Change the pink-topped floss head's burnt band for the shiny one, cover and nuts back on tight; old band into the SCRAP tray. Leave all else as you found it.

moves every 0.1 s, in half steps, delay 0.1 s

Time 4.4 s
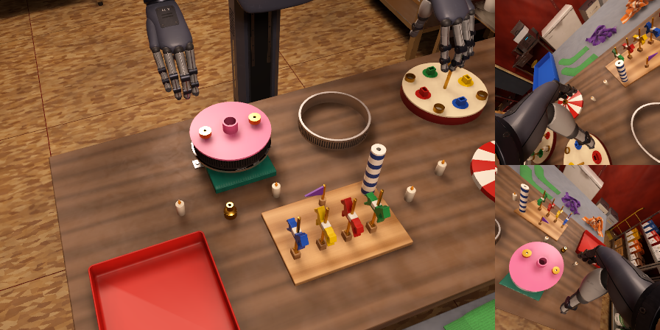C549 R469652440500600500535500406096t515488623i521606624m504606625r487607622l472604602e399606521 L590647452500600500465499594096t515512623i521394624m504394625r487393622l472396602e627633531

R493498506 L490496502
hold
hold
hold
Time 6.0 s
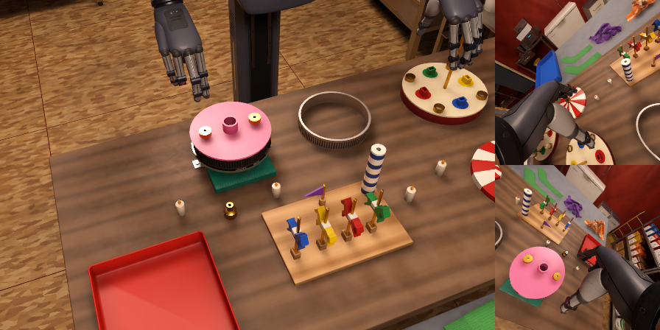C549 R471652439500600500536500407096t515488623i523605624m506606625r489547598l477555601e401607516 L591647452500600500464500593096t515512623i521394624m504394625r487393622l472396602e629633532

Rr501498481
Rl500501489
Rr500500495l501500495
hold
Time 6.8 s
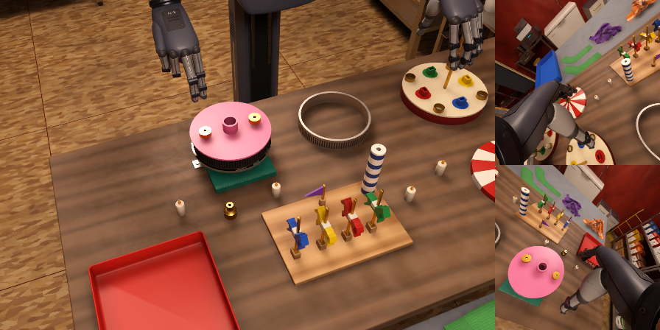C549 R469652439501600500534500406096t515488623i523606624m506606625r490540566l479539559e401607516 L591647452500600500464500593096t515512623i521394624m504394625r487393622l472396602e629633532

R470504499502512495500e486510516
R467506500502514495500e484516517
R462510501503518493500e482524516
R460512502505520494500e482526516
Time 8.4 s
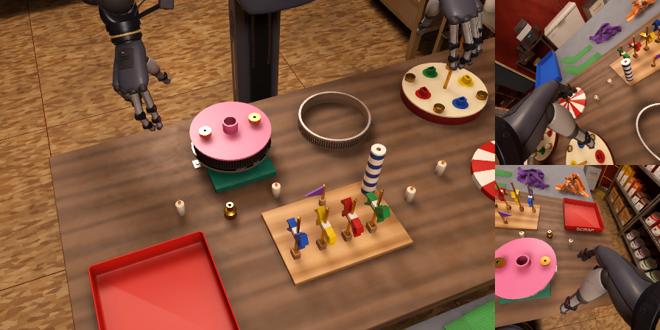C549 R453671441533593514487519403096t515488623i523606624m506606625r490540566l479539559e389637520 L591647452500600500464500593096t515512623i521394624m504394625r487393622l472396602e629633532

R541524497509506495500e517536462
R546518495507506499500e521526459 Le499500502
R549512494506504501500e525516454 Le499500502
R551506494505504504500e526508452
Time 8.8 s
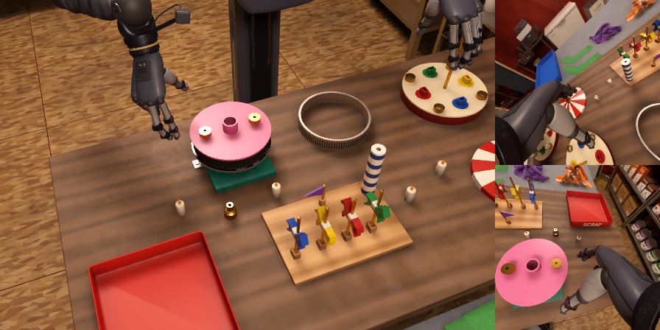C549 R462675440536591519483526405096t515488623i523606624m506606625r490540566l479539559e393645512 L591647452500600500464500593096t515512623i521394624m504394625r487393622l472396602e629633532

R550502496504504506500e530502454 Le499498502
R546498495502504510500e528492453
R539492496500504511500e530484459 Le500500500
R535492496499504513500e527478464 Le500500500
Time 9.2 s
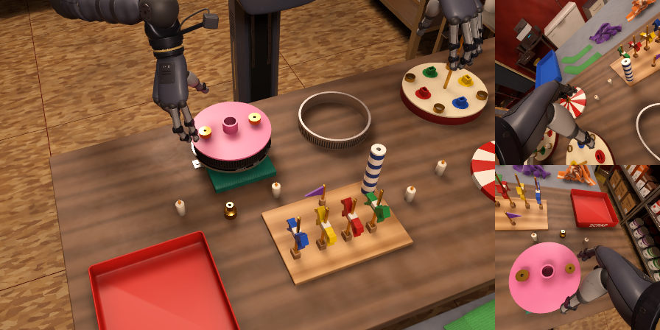C549 R472676439532593520479527406096t515488623i523606624m506606625r490540566l479539559e399645502 L591647452500600500464500593096t515512623i521394624m504394625r487393622l472396602e629633532

R528490497498506514500e527474468
R520486496495508515500e526472472
R513484495494508517500e521466479
R509484495493508516500e524462480
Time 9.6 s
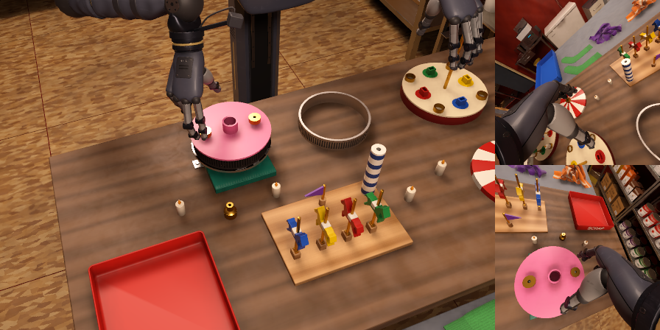C549 R477673437523596516472522407096t515488623i523606624m506606625r490540566l479539559e405640495 L591647452500600500464500593096t515512623i521394624m504394625r487393622l472396602e629633532

R505482494493510516500e520462485
R501480494491510516500e518464489
R498478495491510516500e518466490
R495480496492508514500e513466495
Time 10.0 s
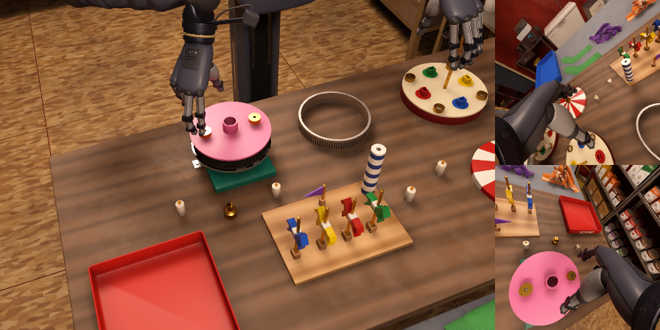C549 R477669436512599509463513408096t515488623i523606624m506606625r490540566l479539559e409632492 L591647452500600500464500593096t515512623i521394624m504394625r487393622l472396602e629633532

R494480495492508512500e512470497
R494480495493508510500e510474498
R493484497494508508500e509476500
R495486498494506508500e506478501
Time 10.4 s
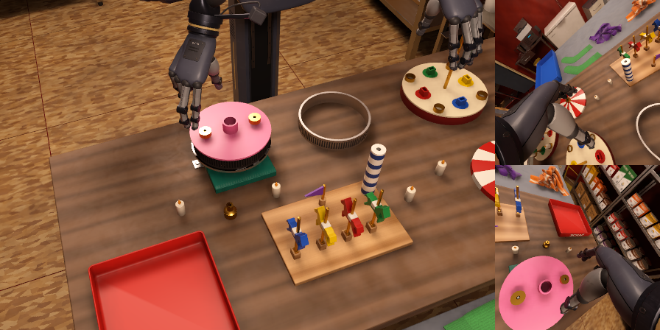C549 R476665434504600503457505410096t515488623i523606624m506606625r490540566l479539559e412626491 L591647452500600500464500593096t515512623i521394624m504394625r487393622l472396602e629633532

R496490498495504506500
R496494498497502503500
R498496499
hold
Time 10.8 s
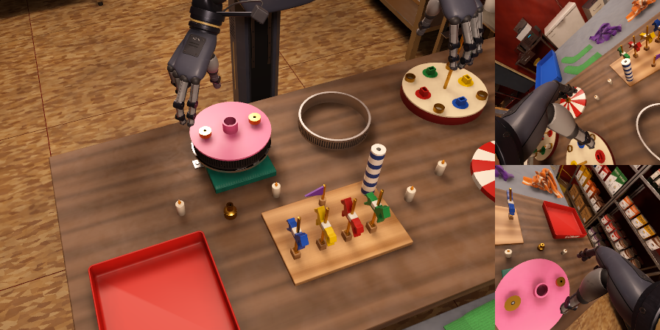C549 R475664434500600500454500411096t515488623i523606624m506606625r490540566l479539559e413623491 L591647452500600500464500593096t515512623i521394624m504394625r487393622l472396602e629633532

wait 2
R500502500t500507501i500489501m500492500
R500506500t500512501i500485501m500488500
R500510500t500512501i501487500m500488500
R500514500t500513500i501489500m500488500
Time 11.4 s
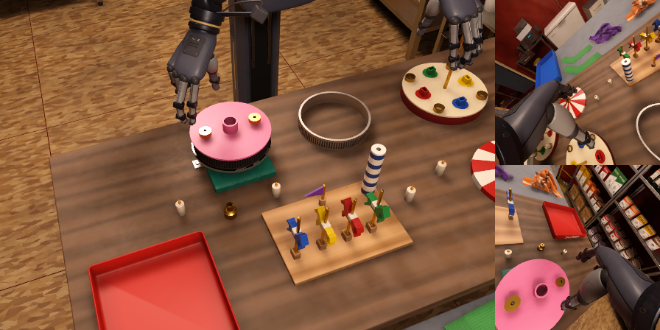C549 R475664434500600500454500411088t515494624i523595626m506599625r490540566l479539559e413623491 L591647452500600500464500593096t515512623i521394624m504394625r487393622l472396602e629633532

R500516500t500512500i500488500m500488500
R499518502t500513500i500487500m500488500
R499518502t500512500i500488500m500488500
R500516500t500511500i500495500m500488500
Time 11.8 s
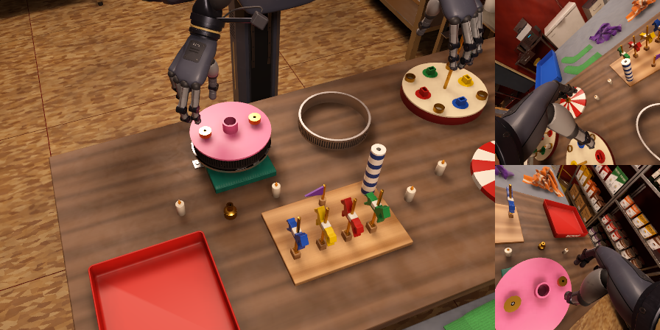C549 R475667434500600500454500411057t515510624i524580625m506584625r490540566l479539559e412624490 L591647452500600500464500593096t515512623i521394624m504394625r487393622l472396602e629633532

R500516500t500508500i500496500m500495500
R502516501t500502500m500496500
R502518501t500499500i500499500m500499500
R500518500t500507499i499495500m500494499r500500499l500500499
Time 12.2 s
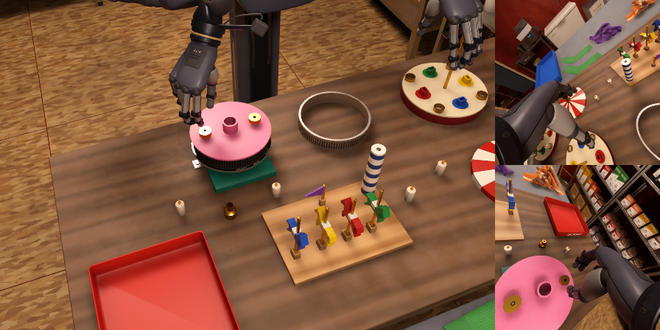C549 R475671434500600500454500411038t515520624i524573625m506574625r490540566l479539559e412625490 L591647452500600500464500593096t515512623i521394624m504394625r487393622l472396602e629633532

R500516500t500502500i500499500m500499500r500501500l501500500
R499516502t500508499i500496499m500496499r500500499l500500499
R499516502t500498500i500502500m500502500r500500501l500500501e503500499
R500514500i500502500e502494501
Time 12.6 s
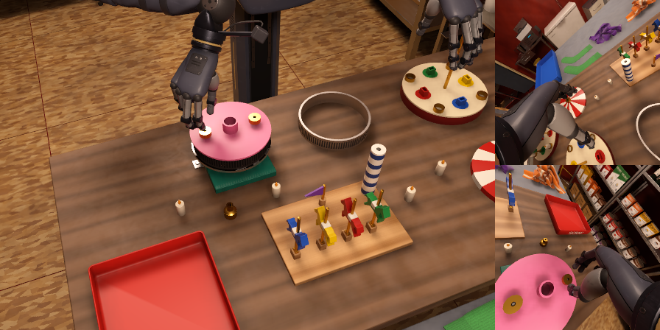C549 R475675434500600500454500411032t515524624i524570625m506571625r490540566l479539559e412627490 L591647452500600500464500593096t515512623i521394624m504394625r487393622l472396602e629633532

R503510499500500500500e503496499
R500508500e501504498
hold
hold
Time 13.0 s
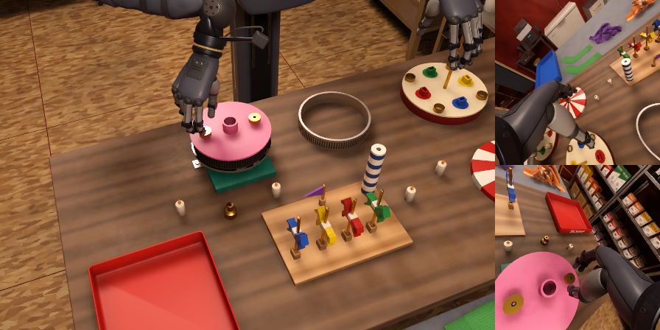C549 R475677434500600500454500411035t515522624i524572625m506572625r490540567l479539560e412626490 L591647452500600500464500593096t515512623i521394624m504394625r487393622l472396602e629633532

hold
hold
R500504500
R500512500
R499522502
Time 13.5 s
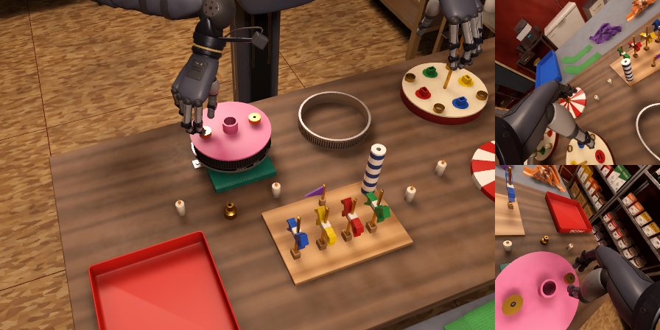C549 R475678434500600500454500411035t515522624i524572625m506572625r490540567l479539560e412627490 L591647452500600500464500593096t515512623i521394624m504394625r487393622l472396602e629633532

R499528502
R500526500
R500520500
hold
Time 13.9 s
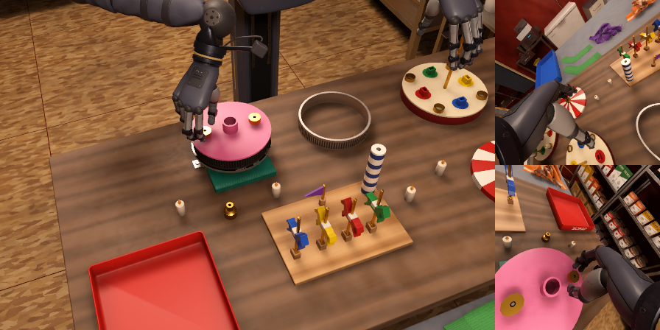C549 R475683434500600500454500411035t515522624i524572625m506572625r490540567l479539560e412629489 L591647452500600500464500593096t515512623i521394624m504394625r487393622l472396602e629633532

hold
hold
Rt500508500i500492500m500492500
Rt500511500i500489500m500489500
Rt500511500i500489500m500489500
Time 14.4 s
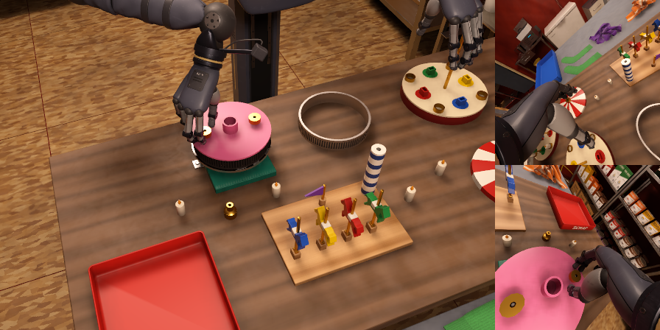C549 R475684434500600500454500411032t515523624i524571625m506571625r490540567l479539560e412629489 L591647452500600500464500593096t515512623i521394624m504394625r487393622l472396602e629633532

Rt500503499i500499499m500499499r500500499l500500499
Rt501514496i499495498m500495497r500500497l500500498
Rt503526489i498489495m500490494l501500497
Rt503530487i498485495m499487494r500500497
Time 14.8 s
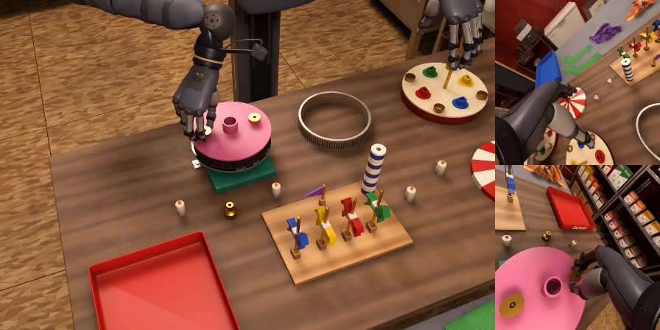C549 R474684434500600500454500411020t515529624i524565625m506565625r490540565l478539559e412629489 L591647452500600500464500593096t515512623i521394624m504394625r487393622l472396602e629633532

Rt503530487i498483494m499485493r500500497l501501497
Rm499485494r500500497
Rr500500497l500500498
Ri497485495r500500497l500500498
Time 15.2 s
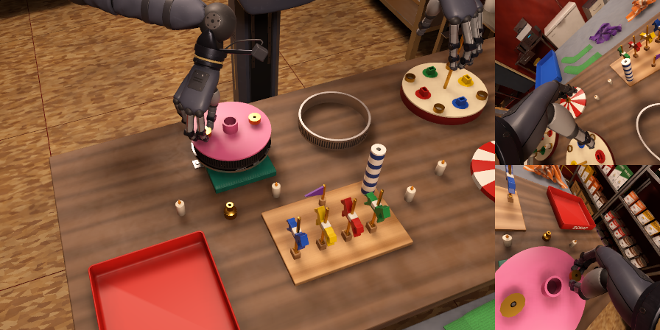C549 R475684434500600500454500411017t516532623i525563625m505564624r490540562l479540555e412629489 L591647452500600500464500593096t515512623i521394624m504394625r487393622l472396602e629633532

hold
Rr500501497l500501498
R500498500500494500500t500522492i498489496m501489496l500501498
R500500500500484500500t500520493i498489497m501490496l500501498
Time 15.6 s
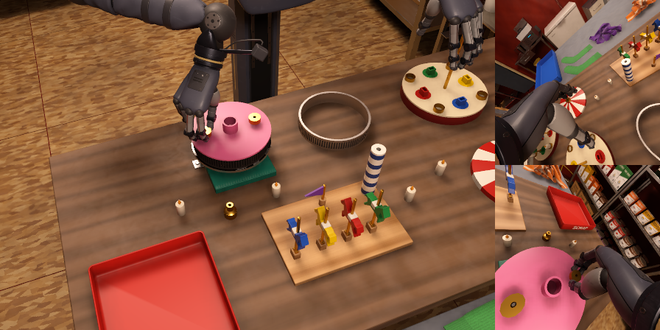C549 R475684434500600500454500411017t516532624i524563625m505564624r490540559l479540553e412629489 L591647452500600500464500593096t515512623i521394624m504394625r487393622l472396602e629633532

R500500500500470500500t500522492m500489496r499501499
R500500500500458500500t500526490i498487496m499488495l500501499
R500500500500450500500t500529488i497484494m499487494r500501499
R502500501500446500500t499530487i497483494m500487494r500502499
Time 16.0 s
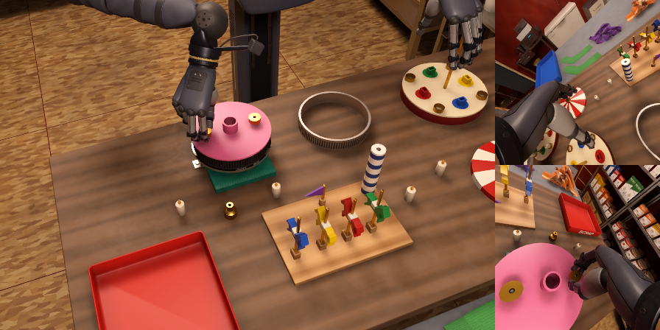C549 R474684434500600500472500404018t518531624i524564625m505563624r490541557l478541551e408631493 L591647452500600500464500593096t515512623i521394624m504394625r487393622l472396602e629633532

R503500499498446499500m501489495
R504498500499446497500i498482493
R505498502501446498500e479506528
R508498501500446500500t494529487i498481493m500493496
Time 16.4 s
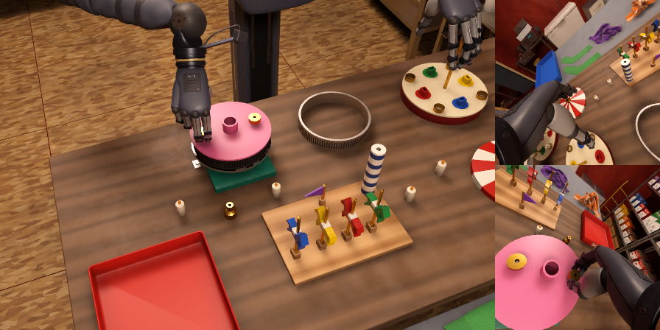C549 R473684434500600500510500401016t521532624i523566625m506559624r490543556l478542551e401636500 L591647452500600500464500593096t515512623i521394624m504394625r487393622l472396602e629633532

R508498501500450500500
R508498501500460500500t490529487m500494497
R508498501501474498500
hold
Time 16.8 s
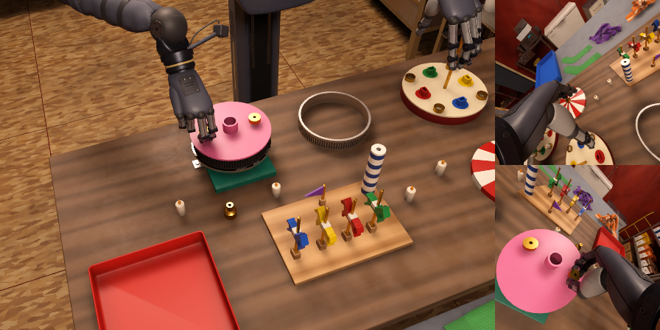C549 R473684434499600500543500410014t523533623i523565625m505558623r490543556l478542551e398637504 L591647452500600500464500593096t515512623i521394624m504394625r487393622l472396602e629633532

R508498501500496500500t490528487
R506498501t494528488m501490496
hold
Rt504515496i499493498m500493498
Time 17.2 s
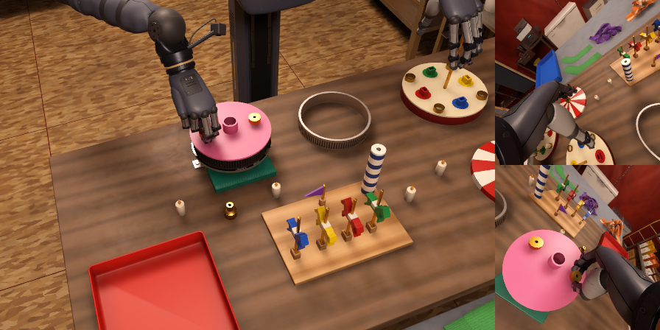C549 R475684434500600500548500412016t508532623i523562625m505563624r490543556l478542551e398637504 L591647452500600500464500593096t515512623i521394624m504394625r487393622l472396602e629633532

Rt505500501i500502501m499499500
R498498499t505499501i500504501m499501500 L498500499
Rt504499500i500505500m500503500
Rt502498499i500505500m500504500 L500500500
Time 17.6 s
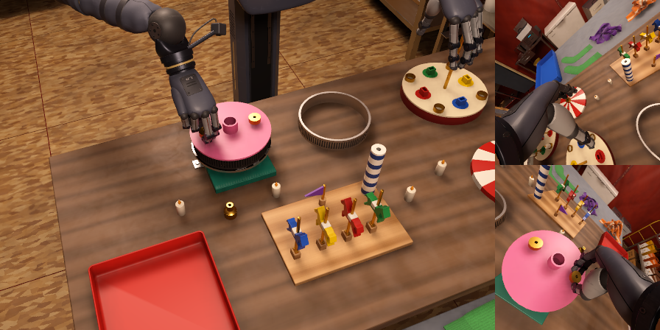C549 R475684434500600500548500412020t509529624i524564625m505564625r490543556l478542551e398637504 L591647452500600500464500593096t515512623i521394624m504394625r487393622l472396602e629633532

R502500501t502498499
Rt501498500i500501500m500501500
L502500501
R509500489500508500500
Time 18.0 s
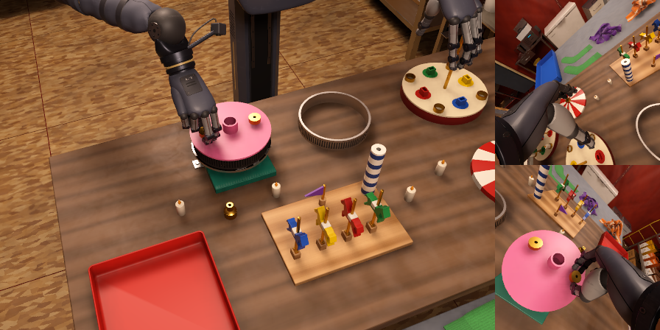C549 R475684434500600500548500412026t511527623i524568625m505568625r490543556l478542551e398637504 L591647452500600500464500593096t515512623i521394624m504394625r487393622l472396602e629633532

R525498469500522500500t502498500m501501500r500499502l500500502
R509498460500526500500i500501500l500500503
R465500466t505507499
R440500493t504515499r500500502
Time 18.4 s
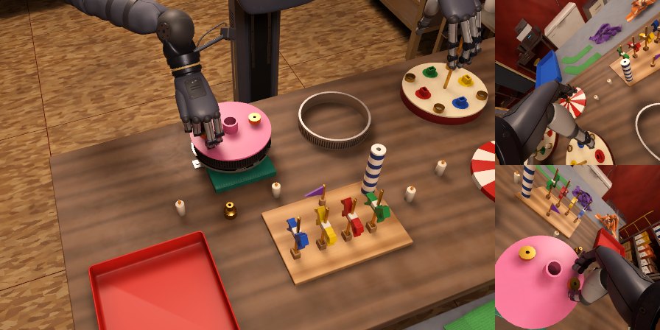C549 R476684430500600500537501407041t510512624i524568625m505568625r490542557l478542552e402635499 L591646452500600500464500593096t515512623i521394624m504394625r487393622l472396602e629633532

R449500534t503516499l500499501
R490500561t501504500r500500503l500500501
R538498566t500499501r500500503l501498503
R570498540m500501500r500500503l501499502
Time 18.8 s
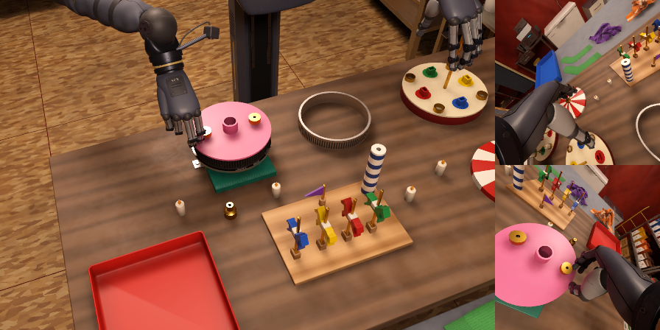C549 R468684434500600500535500406026t515528623i524569625m506568625r490542560l478541554e396639507 L591647452500600500464500593096t515512623i521394624m504394625r487393622l472396602e629633532

R586502508i501488499l500499502e539462447
R563502478t500499500i500487498m502494499r500500502l500500502e544466447
R510496443i500497500m502494499
R459500440t501499500i500501500m501499500
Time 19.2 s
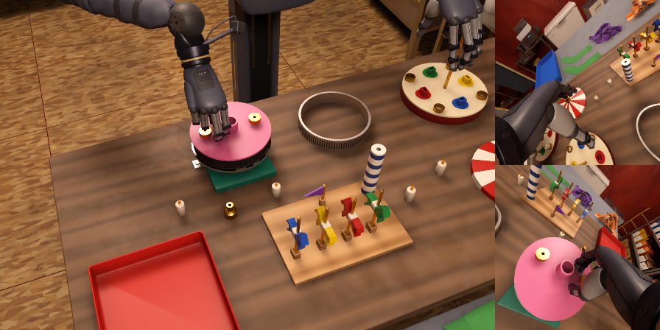C549 R481684436499600500535500406029t514525624i523568625m505570625r490542563l478540557e402634499 L591647452500600500464500593096t515512623i521394624m504394625r487393622l472396602e629633532

R423502461r500499501
R418504498t493502499l501499501
R436504535t485506500r500499501
R488504556t489509499r500499501 L493500497
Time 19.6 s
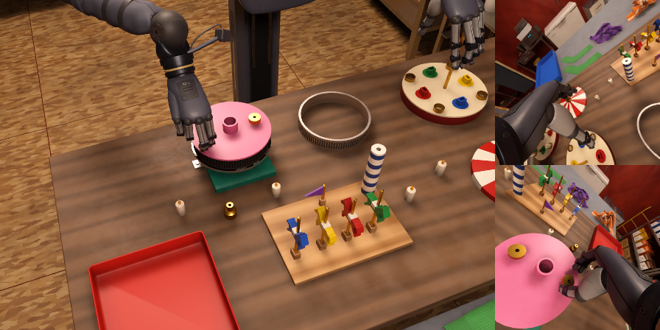C549 R471683429500600500535500406037t523517625i523569625m507569625r490541564l478540558e399637503 L592647453500600500464500593096t515512623i521394624m504394625r487393622l472396602e629633532

R545500560500500500500t497502500r500499501
R578498535t499500500 L507500503
R590500505i502490499e543464443
R560500474i501488499m501493499e540468450 L508498506
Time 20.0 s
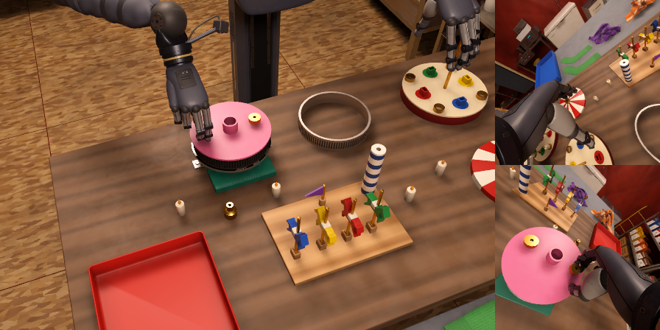C549 R473684437500600499533499406037t514525624i523578626m505576626r490540566l479539559e397638505 L590647451500600501464500593096t515512623i521394624m504394625r487393622l472396602e629633531

R502498442i500498500m500495499e523486473
R449502442m500499500e496504505
R421502466 L493500497
R422502502t491503500i500501500
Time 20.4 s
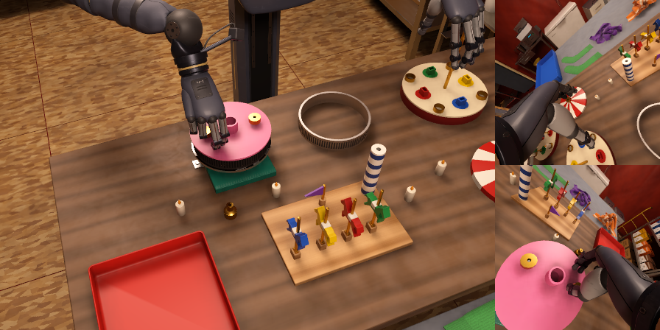C549 R478683429500600501535501406032t524522625i524568625m506569625r490540566l479539559e403634498 L592647452500600500464500593096t515512623i521394624m504394625r487393622l472396602e629633532

R442504540 L495500498
R495502559t492507499
R551500558t498502499 L500500500
R580498532t500500499 L507500503
